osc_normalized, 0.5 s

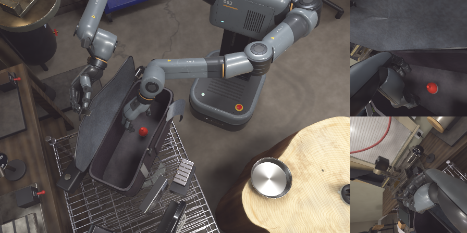R 736 -340 373, 82 56 -7, 47 -74 -48, 9, tips 17 43 122, 25 59 123, 6 77 124, -14 63 120. L 643 -222 174, 2 16 -99, -77 63 8, 61, tips 17 -8 124, 27 -86 125, 6 -86 125, -16 -87 121. Camera 970 107 1219, -34 -18 -92, -40 92 -3

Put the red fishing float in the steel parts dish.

[0.000, 0.004, 0.001, 0.000, 0.000, 0.001, 1.00, 0.000, 0.000, 0.000, 0.000, 0.000, 0.000, 0.000, 0.000, 0.000, 0.000, 0.000, 0.000, 0.015, -0.026, -0.507, 0.000, 0.000, 0.001, -0.28, 0.000, 0.000, 0.000, 0.000, 0.000, 0.000, 0.000, 0.000, 0.000, 0.000, 0.000, 0.000]
